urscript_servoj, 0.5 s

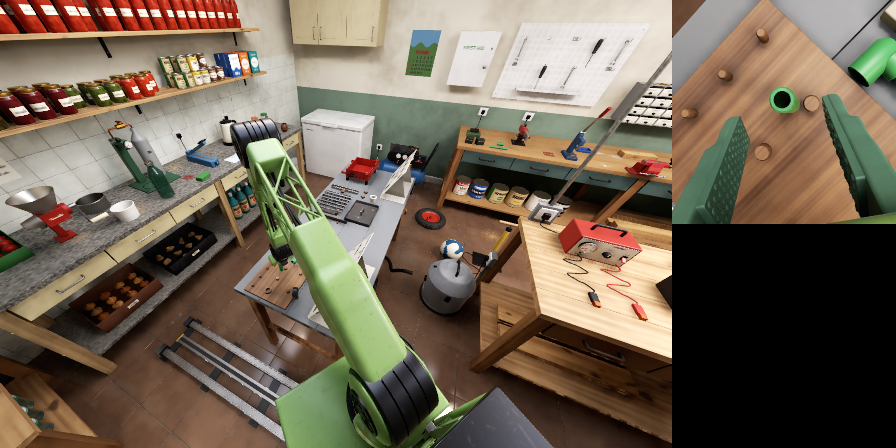R joints -4 62 124 0 -35 0, 806 46 104, 48 3 -88, 6 -100 0, 54. Torso joints 893. Base. Camera 13 154 1041, 65 -36 -67, -49 -87 0
servoj([-0.0611, 1.0797, 2.1618, -0.0003, -0.6052, 0.0030])
rq_move(123)
set_torso([0.893])
set_base([0.000, 0.000, 0.0000])

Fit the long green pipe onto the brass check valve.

servoj([-0.0603, 1.1492, 2.0760, -0.0008, -0.5891, 0.0026])
rq_move(133)
